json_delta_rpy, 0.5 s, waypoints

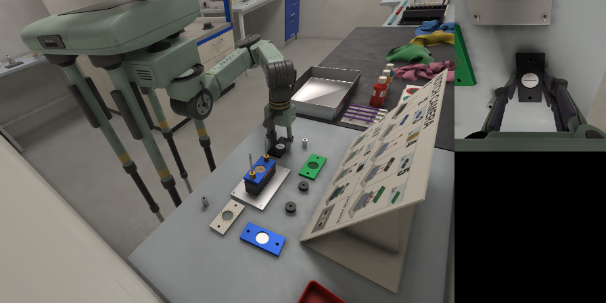R 514 60 21, 0 0 -100, -99 15 0, 47. Base. Camera 722 -529 532, -46 62 -64, 86 48 -16

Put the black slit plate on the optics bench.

{"arm": {"position": {"x": 0.1, "y": 0.0, "z": 0.1}, "rotation": {"roll": 0.1, "pitch": 0.0, "yaw": 0.0}, "grip": 0.50}, "base": {"forward": -0.1, "left": 0.0, "turn_left": 0.0}}
